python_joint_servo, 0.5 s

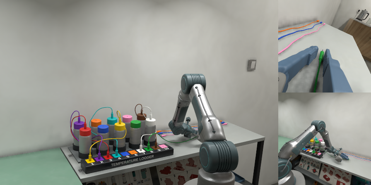R joints 31 48 102 -103 57 -35, 487 -516 23, -5 -92 -38, -100 3 6, 21. Torso joints 18. Base. Camera -544 979 691, 72 -66 -22, -67 -74 3
arm.servo_j([0.548, 0.842, 1.784, -1.804, 0.998, -0.606])
arm.gripper.move(0.021)
torso.move(0.018)
base.move(0.000, 0.000, 0.000)

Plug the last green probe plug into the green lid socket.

arm.servo_j([0.560, 0.862, 1.768, -1.817, 0.994, -0.598])
